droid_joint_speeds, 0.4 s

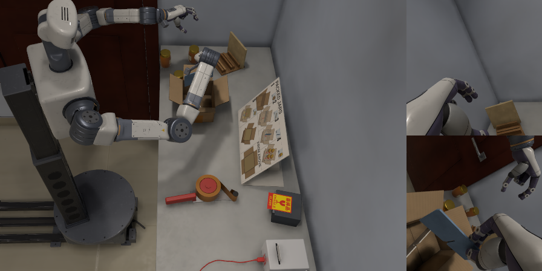R joints 66 8 -47 72 68 -77 -53, 643 53 261, 34 3 -94, -8 100 0, 0, tips 16 38 124, 25 52 126, 7 52 125, -10 43 56, -22 42 51. L joints 49 54 -40 115 17 -64 70, 656 280 342, 60 -11 -79, -78 -29 -55, 61, tips 15 -8 125, 23 -84 125, 6 -85 125, -10 -40 66, -22 -39 60. Torso joints 748. Base. Camera 54 -1085 1550, 28 51 -81, 92 -39 7

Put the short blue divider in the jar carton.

[-0.23, 0.01, -0.03, -0.10, -0.04, 0.18, -0.10, 1.00, 0.000, 0.000, 0.000, 0.000, 0.000, 0.000, 0.000, 0.000, 0.000, 0.000, 0.000, 0.000, 0.000, 0.000, 0.000, 0.00, 0.01, 0.00, 0.00, 0.00, 0.01, 0.00, 0.36, 0.000, 0.000, 0.000, 0.000, 0.000, 0.000, 0.000, 0.000, 0.000, 0.000, 0.000, 0.000, 0.000, 0.000, 0.000, 0.000, 0.000, 0.000, 0.000]
